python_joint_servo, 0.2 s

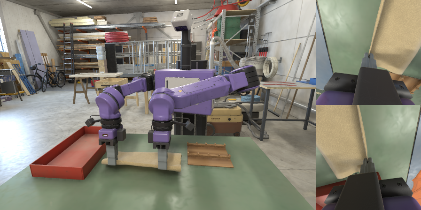R joints 83 16 106 58 -70 -112 -28, 650 -93 61, 12 3 -99, 96 26 12, 2. L joints 105 17 69 71 -50 -92 3, 608 78 62, 11 3 -99, -96 -26 -12, 3. Torso joints 641. Base. Camera 1081 276 404, -88 -39 -26, -40 92 -2
right.servo_j([1.443, 0.271, 1.848, 1.020, -1.219, -1.955, -0.486])
right.gripper.move(0.002)
left.servo_j([1.833, 0.296, 1.202, 1.238, -0.870, -1.601, 0.060])
left.gripper.move(0.003)
torso.move(0.641)
base.move(0.000, 0.000, 0.000)

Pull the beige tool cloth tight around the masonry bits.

right.servo_j([1.383, 0.314, 1.837, 1.094, -1.320, -1.840, -0.513])
right.gripper.move(0.000)
left.servo_j([1.798, 0.309, 1.174, 1.293, -0.985, -1.499, 0.078])
left.gripper.move(0.006)
